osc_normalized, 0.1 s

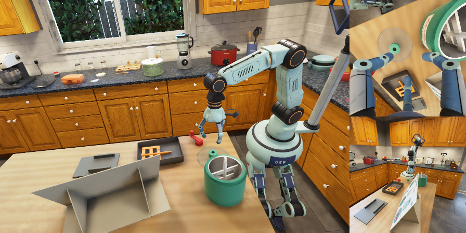R 200 -430 183, 5 -1 -100, 73 -69 5, 71, tips 0 -43 147, 38 22 146, -38 21 146. Base. Camera 953 -533 742, -86 -8 -51, -4 100 -9

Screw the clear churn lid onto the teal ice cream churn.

[-0.096, -0.015, -0.122, 0.010, 0.019, -0.036, -0.01, 0.000, 0.000, 0.000, 0.000, 0.000, 0.000, 0.000, 0.000, 0.000, 0.000, 0.000, 0.000]
